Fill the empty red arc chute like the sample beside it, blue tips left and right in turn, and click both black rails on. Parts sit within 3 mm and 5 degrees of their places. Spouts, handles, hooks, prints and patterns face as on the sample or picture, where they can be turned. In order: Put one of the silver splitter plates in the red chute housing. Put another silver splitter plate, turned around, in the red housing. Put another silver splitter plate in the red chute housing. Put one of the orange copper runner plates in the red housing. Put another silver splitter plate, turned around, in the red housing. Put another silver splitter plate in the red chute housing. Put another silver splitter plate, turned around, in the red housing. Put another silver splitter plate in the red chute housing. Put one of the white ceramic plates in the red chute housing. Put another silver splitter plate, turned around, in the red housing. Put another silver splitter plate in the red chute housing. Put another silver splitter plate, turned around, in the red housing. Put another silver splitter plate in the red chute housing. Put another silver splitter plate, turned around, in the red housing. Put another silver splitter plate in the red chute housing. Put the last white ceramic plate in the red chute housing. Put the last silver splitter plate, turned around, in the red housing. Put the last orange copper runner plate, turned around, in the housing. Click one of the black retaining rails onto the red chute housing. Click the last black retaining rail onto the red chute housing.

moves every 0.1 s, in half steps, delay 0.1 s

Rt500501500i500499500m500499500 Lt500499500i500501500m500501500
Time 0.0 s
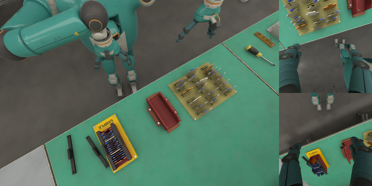C569 R469618328500600499598500519126t500425646i512574647m488574647e396577320 L562610360500600500402500480126t500575645i512426647m488426647e571554434

R496500499t500509500i500491500m500491500 Lt500491500i500509500m500509500
R488500499t500512500i500488500m500488500e484490500 L500498500t500488500i500512500m500512500
R465502496t500511500i500489500m500489500e459480503 Lt500489500i500511500m500511500
R437500493t500508499i500490499m500490499e434486504 Lt500491500i500511500m500511500
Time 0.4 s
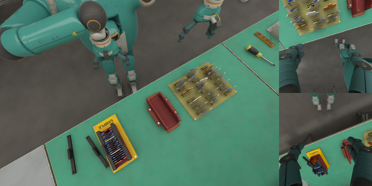C569 R466618327500600499598500519109t500436646i512562647m488562647e392575320 L562610360500600500402500480110t500564646i512437647m488437647e571554434

R413500490t500507500i500489500m500489500e415498505 Lt500493500i500511500m500511500
R402504489t500506500i500489500m500489500e403508507 Lt500494500i500511500m500511500
R396502487t500506500i500488500m500488500e398508517 Lt500494500i500511500m500511500
R396500487t500507500i500489500m500489500 Lt500494500i500511500m500511500
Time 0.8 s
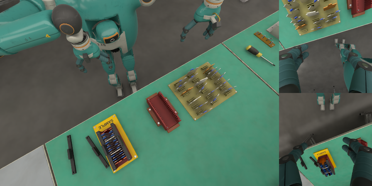C569 R445618324501600499598499519089t500444646i512550647m488550647e371576323 L562610360500600500402500480090t500556646i512449647m488449647e571554434

R396500487502500501500t500507500i500489500m500489500 Lt500493500i500511500m500511500
R397502488t500508500i500488500m500488500 Lt500492500i500511500m500511500
R396502487t500509500i500488500m500488500 Lt500491500i500512500m500512500
R396502487t500509500i500488500m500488500 Lt500491500i500512500m500512500
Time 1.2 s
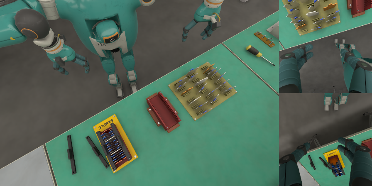C569 R422618322501600500598499519067t500452646i512537647m488537647e349578331 L562610360500600500402500480069t500548646i512462647m488462647e571554434

R396502487t500509500i500488500m500488500 Lt500491500i500512500m500512500
R397502488t500509500i500488500m500488500 Lt500491500i500513500m500513500
R397502488t500512500i500488500m500488500e425490576 Lt500489500i500513500m500513500
R396500487t500512500i500494500m500494500 Lt500488500i500513500m500513500
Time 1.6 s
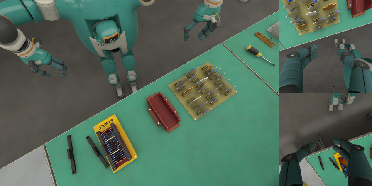C569 R399619319501600500598500519043t500463646i512523647m488523647e331577346 L562610360500600500402500480044t500537646i512476647m488476647e571554434

R397500485t500512500i500495500m500495500 Lt500487500i500506500m500506500
R397500485t500513500 Lt500487499i500506499m500506499
R405502489t500506498i500493498m500493498 Lt500486499
R415502489t500520492i500483494m500483494 Lt500494498i500506498m500506498
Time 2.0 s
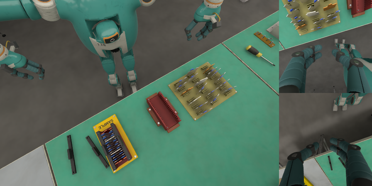C569 R376619316500600500598500519024t500477646i512518647m488518647e320575363 L562610360500600500402500480020t500522646i512484647m488484647e571554434

R438500492t500506499i500497499m500497499 Lt500482492i500517494m500517494
R465500496t500500501i500505501m500505501 Lt500497500i500501500m500501500
R487502497 Lt500485494i500509496m500509496
Ri500506502m500506502 Lt500505504i500492503m500492503
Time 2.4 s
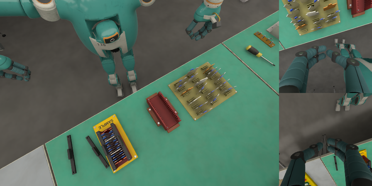C569 R367619315500600500598500519017t500482644i512516646m488516646e318573369 L562610360500600500402500480002t500511643i512492644m488492644e571554434

R500500500t500498501 Lt500504503
hold
hold
hold
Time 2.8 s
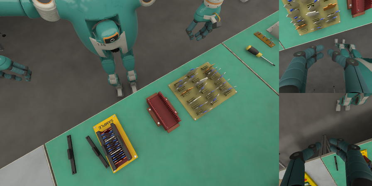C569 R367619315500600500598500519021t500480645i512518647m488518647e318573369 L562610360500600500402500480011t500515645i512487646m488487646e571554434

L500500500500496500500
L502502501499492502500
L503504502498486503500e509514505
L502506501498480503500
L502508501498474506500e512520504
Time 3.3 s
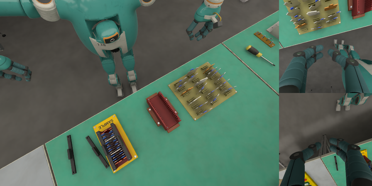C569 R367619315500600500598500519021t500480645i512518647m488518647e318573369 L562611360499600499404499472011t500515645i512486646m488486646e572555435

L500510500498470506500e518528504
L498512499498468509500e519530502
L495512496498464509500e517528501
L491516495501462508500e519534495
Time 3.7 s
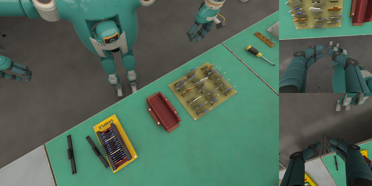C569 R367619315500600500598500519021t500480645i512518647m488518647e318573369 L562613360494600497413493450011t500515645i512486646m488486646e576562436

L486518492503460510500e520536488
L481518485503458510500e520534485
L477516484503458510500
L472516483505458509500e519534472
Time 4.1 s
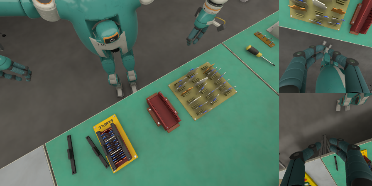C569 R367619315500600499598500519021t500480645i512518647m488518647e318573370 L558617358488599495434488426011t500515645i512486646m488486646e580569433

L466516481507460508500e516534464
L460512476508460506500e511522457
L459510478509462505500e508516458
L457506477509464502500e506514454
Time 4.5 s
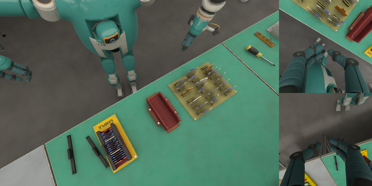C569 R367619314500600500598500519021t500480645i512518647m488518647e318573369 L550620353484599496460490409011t500515645i512486646m488486646e583575424

L456506478508464499500e500508449
L456502478508466496500e498498450
L459500481507468495500e494494452
L461498485506470492500e493494454
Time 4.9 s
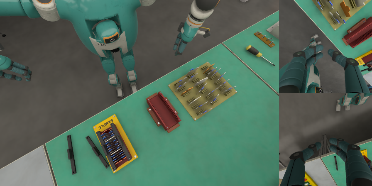C569 R367619315500600500598500519021t500480645i512518647m488518647e318573369 L541621348486599499484497401011t500515645i512486646m488486646e583575413

L464496487505472491500e491488457
L469496488503474492500e488484463
L472496491502476491500e489484469
L478494493500480490500e487482472
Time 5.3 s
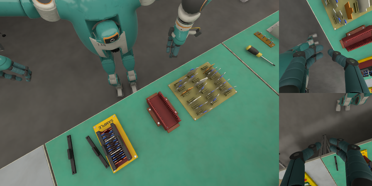C569 R367619315500600500598500519021t500480645i512518647m488518647e318573369 L534620345493600500505501400011t500515645i512486646m488486646e581572405

L482496496502484491500e490486477
L487496497501486493500e492488484
L491498495501488496500e491488485
L492496497500492497500e495490493
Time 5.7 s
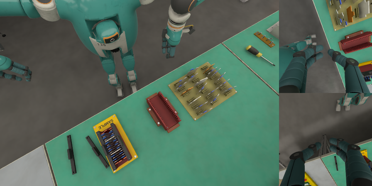C569 R367619314500600500598500519021t500480645i512518647m488518647e318573369 L530619344499600500517500401011t500515645i512486646m488486646e578569400

Le498498496
L500500500
hold
hold
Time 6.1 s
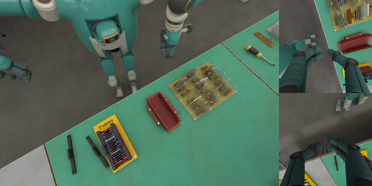C569 R367619315500600500598500519021t500480645i512518647m488518647e318573369 L530619344500600500520500402011t500515645i512486646m488486646e578569400

hold
B503501503
B512503514
B526506529
B540509544
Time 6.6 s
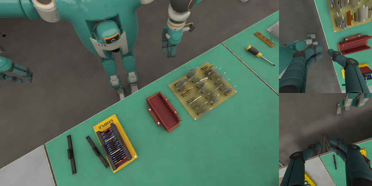C569 R373619308500600499597500523021t500480645i512518647m488518647e322573359 L534618344500600500524500403011t500515645i512486646m488486646e581569401

B550513555
B555515562
R503498500 B556515565
B553514561
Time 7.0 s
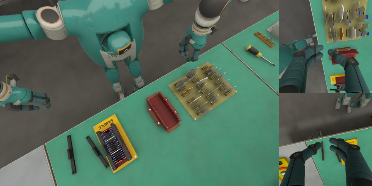C569 R407619273500600500591500541021t500480645i512518647m488518647e346573316 L559619339500600500541500409011t500515645i512486646m488486646e593569404

B547512553
B536509541
B523506527
B509503511
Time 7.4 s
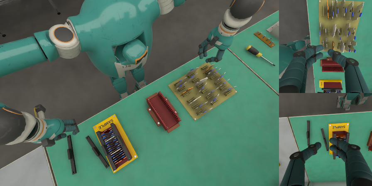C569 R435619254499600500585500552021t500480645i512518647m488518647e368574289 L576620338499600501553501415011t500515645i512486646m488486646e602569408

hold
hold
hold
hold
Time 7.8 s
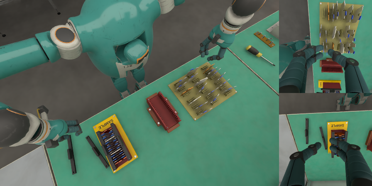C569 R434619255500600499585500552021t500480645i512518647m488518647e368573289 L575619340500600500553500415011t500515645i512486646m488486646e602569409

hold
hold
hold
hold
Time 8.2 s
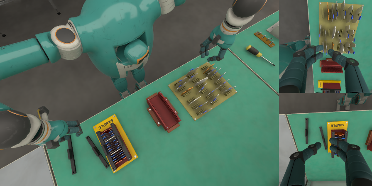C569 R434619255500600500585500552021t500480645i512518647m488518647e368573289 L576619339500600500553500415011t500515645i512486646m488486646e602569409

hold
L497500498498500503500
L490500497494498508500
L478500493487496520500
